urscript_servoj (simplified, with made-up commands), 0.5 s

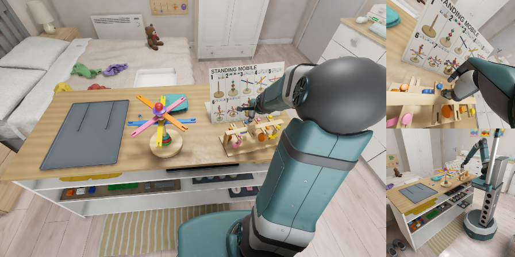R joints 19 14 123 4 0, 545 -151 940, 3 -1 -100, 94 -33 3, 13, tips 15 27 125, 15 67 126, 7 44 74. Torso joints 577. Base. Head -5 50. Camera 17 166 1525, 64 -6 -77, -10 -100 0
servoj([0.3316, 0.2518, 2.1440, 0.0711, 0.0019])
rq_move(219)
set_thumb([0.015, 0.027, 0.125])
set_index([0.015, 0.067, 0.126])
set_middle([0.007, 0.044, 0.074])
set_torso([0.577])
set_base([0.000, 0.000, 0.0000])
set_head([-0.0960, 0.8727])

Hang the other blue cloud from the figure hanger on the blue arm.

servoj([0.3185, 0.3211, 2.1428, 0.0039, -0.0010])
set_thumb([0.015, 0.026, 0.125])
set_index([0.015, 0.068, 0.125])
set_base([0.000, 0.000, -0.0002])
set_head([-0.0971, 0.8720])
